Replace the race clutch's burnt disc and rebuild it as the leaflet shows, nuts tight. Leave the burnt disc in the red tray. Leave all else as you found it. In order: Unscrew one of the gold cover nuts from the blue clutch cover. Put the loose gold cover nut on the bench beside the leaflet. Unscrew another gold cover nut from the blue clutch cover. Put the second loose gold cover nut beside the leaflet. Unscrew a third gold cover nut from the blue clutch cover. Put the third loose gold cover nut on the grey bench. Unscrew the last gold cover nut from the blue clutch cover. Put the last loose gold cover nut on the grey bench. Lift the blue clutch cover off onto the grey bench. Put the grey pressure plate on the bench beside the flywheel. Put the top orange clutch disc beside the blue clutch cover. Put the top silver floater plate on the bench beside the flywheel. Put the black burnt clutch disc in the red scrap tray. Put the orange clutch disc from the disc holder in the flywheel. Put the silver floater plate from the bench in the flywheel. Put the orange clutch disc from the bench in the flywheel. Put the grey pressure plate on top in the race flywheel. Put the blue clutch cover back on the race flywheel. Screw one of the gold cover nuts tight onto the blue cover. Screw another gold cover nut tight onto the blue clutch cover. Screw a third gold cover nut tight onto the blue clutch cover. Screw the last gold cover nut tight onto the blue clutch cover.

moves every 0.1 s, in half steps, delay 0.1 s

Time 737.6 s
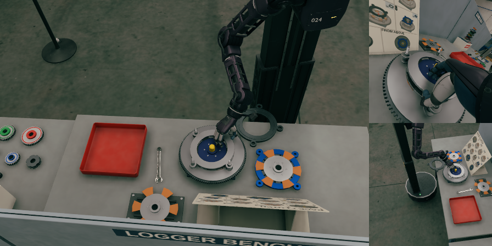C555 R521809442506596472413492452041t514515594i518568606m504569606r490569603l482532546e528747530

Ri500490501m499488501r499487500
Ri500489500m500487499r500486499
Ri499489499m500486497r501487498
Rr501490498
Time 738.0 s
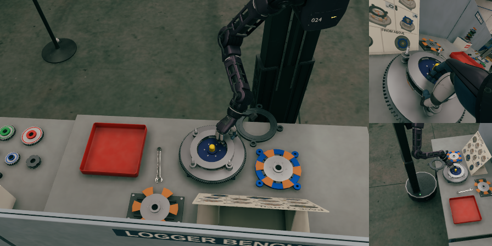C555 R521809442506596472413492452023t514515594i518552606m503550605r489549603l482532546e528747530

Rr501493498
Ri500496499m501492497r501491496
Ri500494498m501489496r502488494
Ri500493497m501486494r502486492
Ri500493497m501485493r502486491
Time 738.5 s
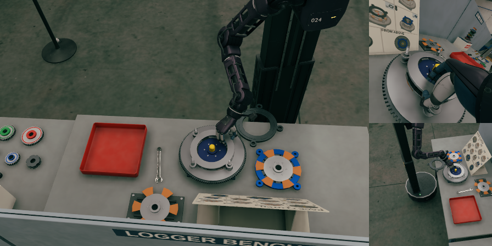C555 R520809442506596472413492451020t514514594i518548606m503545605r490546602l482532546e528747530

Rm502486491r501486491
hold
R499494498500500500500
R500496496502498495500
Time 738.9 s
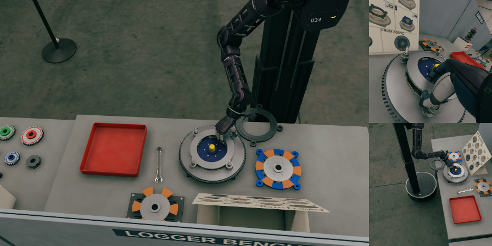C555 R520809442507596472413492451019t515513594i518547605m504542604r493543600l482532546e528747530

R500498496506496489500
R500498496511496485500
R500498496513496482500
R500498494511496483500e460476479
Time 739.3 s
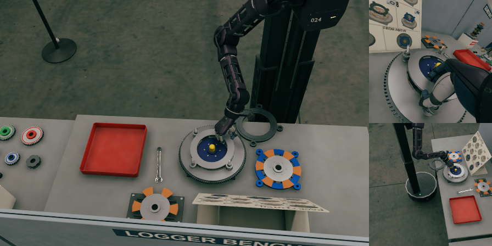C555 R520810442517596478414503448017t515514593i518547605m504540603r492540598l482532546e523744528

R500498496511494483500
R500498496511494483500
R500496494513494482500
R500494494518492485500
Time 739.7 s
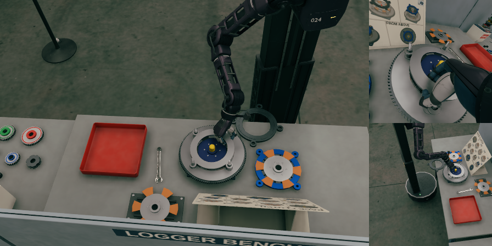C555 R521810442529595485418516446014t515515593i518546604m504536600r492537596l482532546e517740524

R501490491524490484500
R503490490530490484500
R503490492534490483500i500503502m499512506r498511506
R505492492536490482500i499506503m498516508r497517508
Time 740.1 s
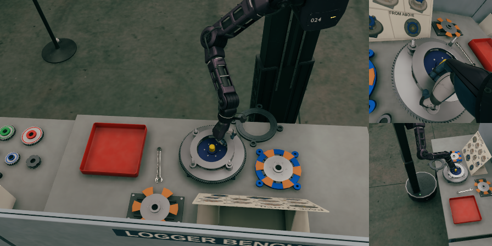C555 R522810442539592504424535445013t515515593i518546604m504536600r492537597l482532546e510735515

R506494493531492482500i499507503m497517508r496518508
R507496495528494483500i498504501m499507502r494511504
R506496498521494483500i500499499m501497498r498498499
R505496502517490489500m502491495r501490496
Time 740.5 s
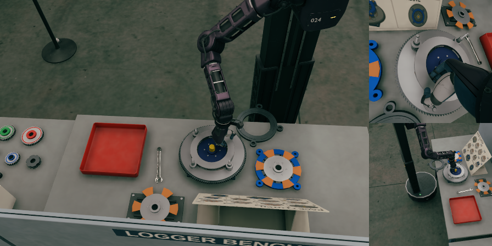C555 R522809442548585521430551450021t514519591i516555608m502551607r487552604l482532546e508733508

R503498507515484494500m502488494r503487494
R501498508508478499500m501485492
R500500511504478499500m500486492r502492497
R499500509500482500500m500489494r501494497
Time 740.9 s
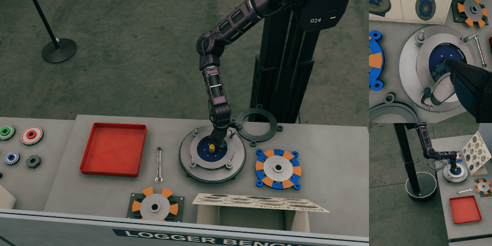C555 R522810443548581534440559446014t514519591i517552606m505540602r489543600l482532546e508732504

R498498507498488501500m500493497r501495498
Rm499498500
R500496504499498503500i500501500m498503502
Ri499500500m498508503
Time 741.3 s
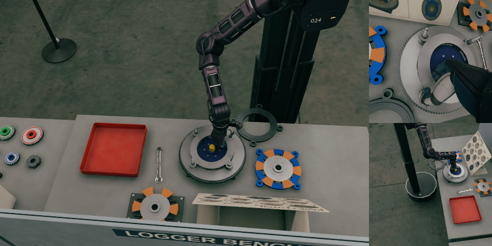C555 R522810444546581536443558442013t514519591i517551606m505539602r489542600l482532546e507732504

Rm496511503
Rm499506502
Rt500499503m501496496r502493494
Rt501489510i501485494m502490492
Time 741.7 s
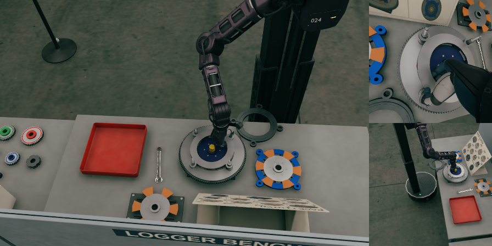C555 R522810445546581536442558442016t514519591i516551606m503545604r490542600l482532546e507732504

Rt502485509i501482493m501487491r501492494
Rt503483508i500485493m501494495r500492493
Rt504481506i497482491m500493494
Rt506480505i497483490m499493493
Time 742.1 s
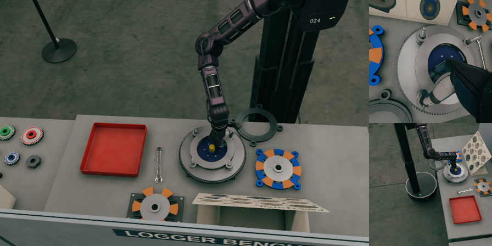C555 R520810444547581536443559443014t515514599i519542603m506540600r488540598l482532546e507732504

Rt508479503i498483489m498492492r504492493
Rt509476502
Rt510474500i501483489m500491491r504491492
Rt492488500i500499500m500504504r500505504
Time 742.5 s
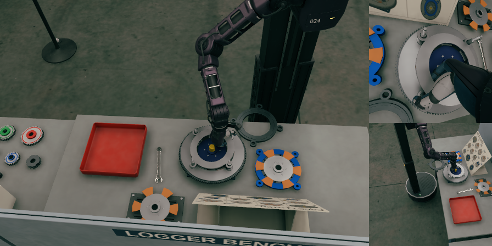C555 R521810444546581536443559443027t523495602i517535598m504535595r490536594l482532546e507732504

Rt490493500i502506504m498507507r500508506
Rt490494499i502509505m497509508r501510507
Ri503506503m499504503r501504503
Ri501496499m501499499r500498499
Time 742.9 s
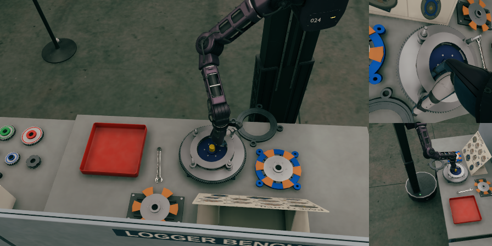C555 R522810445546581536442558443049t514484601i519547605m502543603r491545600l482532546e507732504

R503496497501498497500i499487494m502496497
R503496497510496492500i496482491r500494496
R506494498515494488500m500498498r500493495
Rr500497498
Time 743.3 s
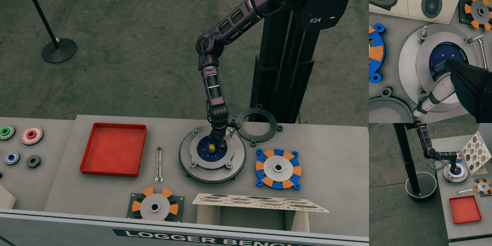C555 R521810445548577541446564445044t514483601i520539601m504539600r490539597l482532546e508732502

Rr500501501
Ri497492495r501503502
Rr501504503
Rr500502501
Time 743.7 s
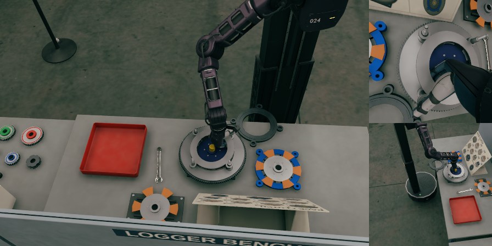C555 R521810444549576543447565446044t514483601i518539601m504539599r491541598l482532546e508732501

R508494503497500503500r499500500
R508494503494500507500
R508494503494500507500r500499499
hold
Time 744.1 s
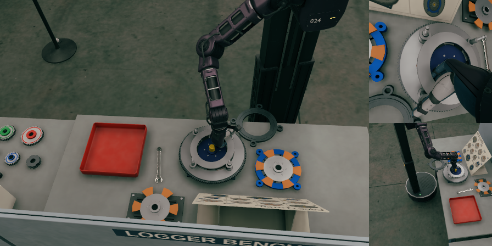C555 R521810444548578542446563445044t514483601i517539601m504539599r490541598l482532546e508732501

hold
Rt500502501
Rt499512504
Rt499523504
Rt499526503
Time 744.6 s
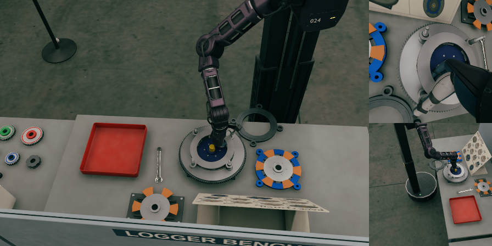C555 R521810444547578541445562444041t513485602i517539601m504539599r490541598l482532546e508732502

Rt500520500
Rt501525497
Rt501531493m501498499r500498500
Rt503537489m501497499r500496499
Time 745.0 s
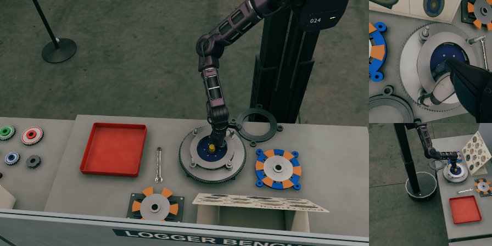C555 R522810445547578541445563445024t512505604i518542602m504540600r490542598l482532546e508732502

Rt503536488m501494497r500493497
Rt503533491m500491494r501490494
Rt502524497m499488491r503487491
hold
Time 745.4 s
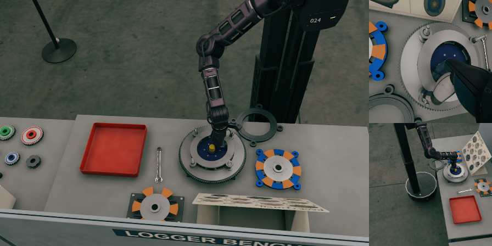C555 R522810445548577542446564445011t511519602i518544602m505542602r487544601l482532546e508732501

Rt502492502m500496496r504495496
R503498503497498503500t504490501m500494494r504493494
R505500502498494501500t505488501m500492492r504491493
R505502502500492500500m501491492r502490492
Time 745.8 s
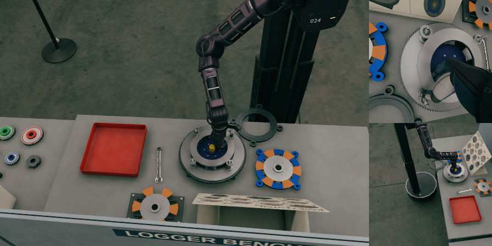C555 R522810444548577541446563444014t515514604i517540601m503541600r489542599l482532546e508732501

Rt496499501m501492492r502490492
Rt488505501m500495497r501493496
hold
Rt491509498m499506507r499507506
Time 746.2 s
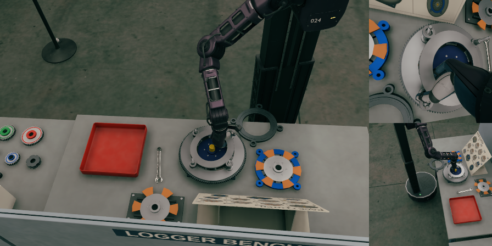C555 R522811444548577543448564443014t518507606i517533597m504534595r491535594l482532546e508732501

Rt495497499i500499500m499510508r497512508
Rt494480497i500499500m498513509r496516508
Rt497475496i500499499m500503502r499505502
Rt497471492m500499498r501497497
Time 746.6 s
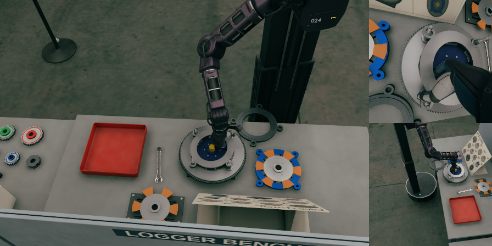C555 R522811444547577543448564443019t517506606i517535599m503541602r489545601l482532546e508732501

Rt499475487m501495494r502491493
Rr502491494
Rt500492495m500498499r501497499
Rt501500500r500501502
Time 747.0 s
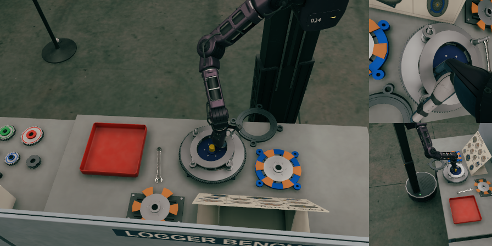C555 R522810445547577543448564443053t514471593i517536599m504538597r491538595l482532546e508732501

Rt500502502m500501502r499504504
Rt500502502i499497499r499502502
Rr500501500
hold
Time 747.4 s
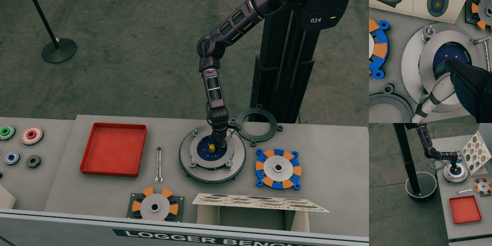C555 R522810445547577543448564443052t514473595i517536599m504538599r490541599l482532546e508732501

hold
Rt500502501
Rt499508504
Rt498516507
Rt498522507
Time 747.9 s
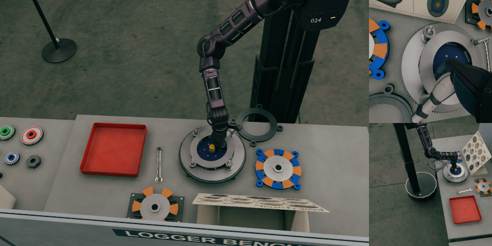C555 R522810445547577543448564443047t514478598i516536599m504538599r491541598l482532546e508732501

Rt498524506
Rt500522503
Rt501521500
Rt501527498
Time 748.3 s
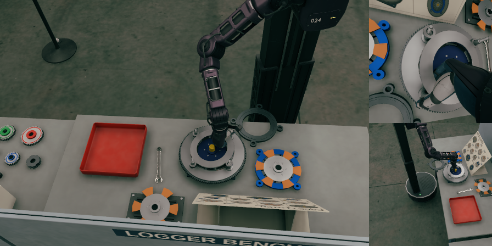C555 R522810445547577543449564443026t512499605i516538600m504538599r491541598l482532546e508732501

Rt502535494
Rt503542488r500499500
Rt505545485
Rt505540488r500496498
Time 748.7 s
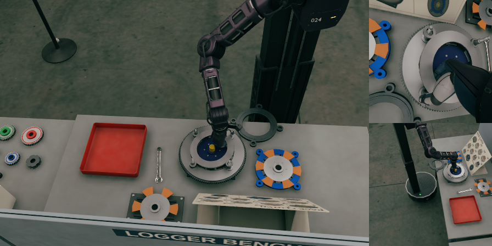C555 R522810445548576544449565443020t511508604i516541602m504540600r490542599l482532546e508732500

Rt504534492m500497497r500494497
R500508500494500507500
R503506501492500514500
R505506502488500520500t503502501m500497499r502497498
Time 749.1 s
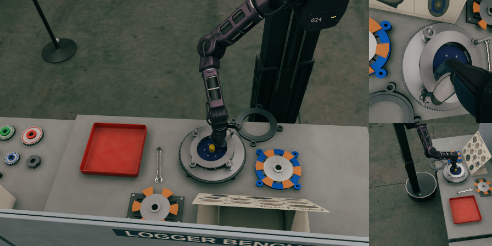C555 R522809445548576544449565443018t511511604i516543602m504541600r489542599l482532546e508732501

R505508502486500520500t505504502m500496498r503495496
R505500502486502520500t508507502m500493496r502492494
R505494502487502518500t508512501m501492495r501491493
R507490502489500515500t507514501m501491493r500490492
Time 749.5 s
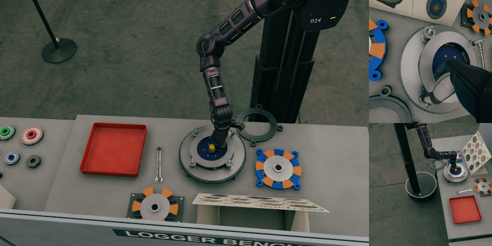C555 R522811445540583539443556440023t513506605i516543602m503540601r491543599l482532546e508732503

Rt506518500m502490492r501488491
R505492502
hold
hold
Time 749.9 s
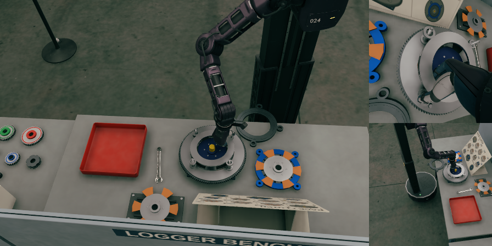C555 R522811445537585537441553438023t513506606i516543602m504540600r490543599l482532546e507732504

R504490500
R504486500
R504484500
R504484500
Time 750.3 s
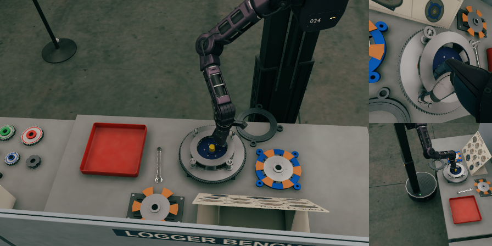C555 R522810445537585537441552438021t513507606i516541602m504539600r489543599l482532546e507732504

R504488500
hold
hold
R504488500
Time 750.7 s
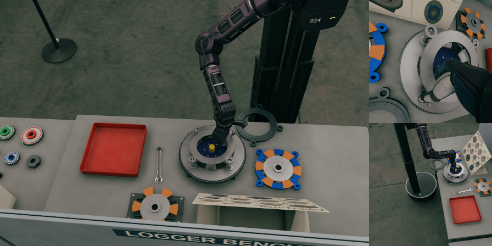C555 R522809444537585537441552438021t513507606i516541602m504539600r489543599l482532546e507731504

R504486500
R504484500
R504484500
R504484499
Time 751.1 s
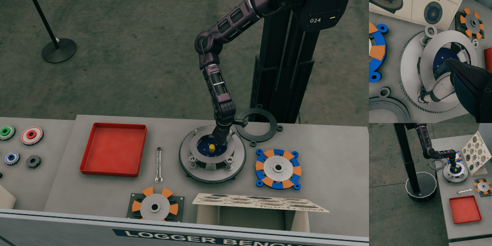C555 R522808445537585537441552438021t512507606i516541601m504539600r489542599l482532546e506730505

R504484499
hold
hold
hold
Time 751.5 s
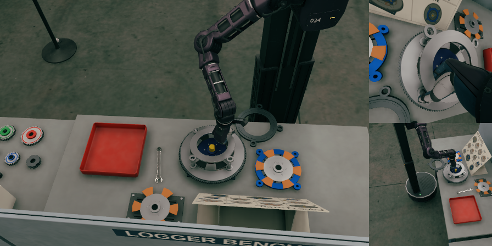C555 R523807445537585537441552438021t513507606i516541601m504539600r490541598l482532546e506730505

R502490499
R502490499
R500488500
R502488499
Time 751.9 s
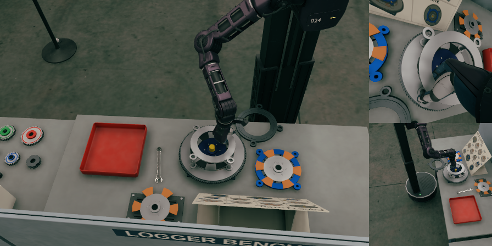C555 R523806445537586537441552438020t515506606i516541601m504538599r490539597l482532546e505730505

R502486499
R502488499
hold
hold
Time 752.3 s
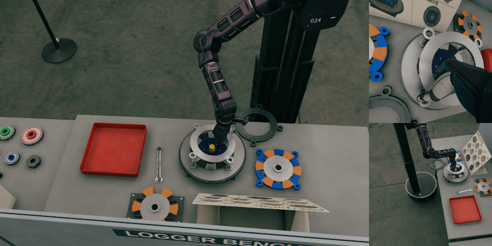C555 R523805445537586537441552438020t515507606i516541601m504538599r490539597l482532546e505729505

hold
R503492501
R503488501
R502486499
R502484499
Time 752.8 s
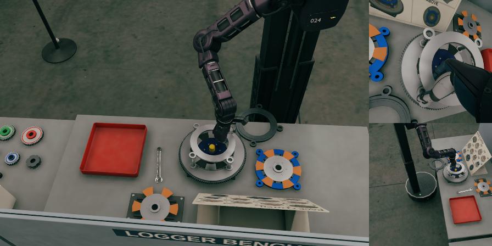C555 R523804445537586537441552438020t515507606i516541601m504538599r490539597l482532546e505729505

R502484499
R503486501
R501486502
R500486500
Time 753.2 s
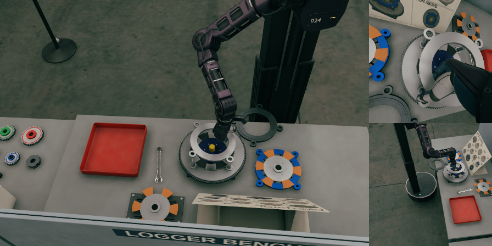C555 R523802444536586537441552438020t516507606i516541601m504538599r490538597l482532546e504728505

R500484500
R502478499498500505500
R502476499e488480496
R502476499497500508500e486476492
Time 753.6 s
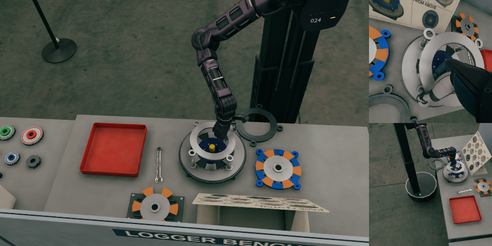C555 R523800445536586537441551438020t516506606i516541601m504537599r490538596l482532546e502725505

R502484499498500505500e489482494
R502490499498500505500e494492496
Re497498499
Rt497516499m500503501r501504503
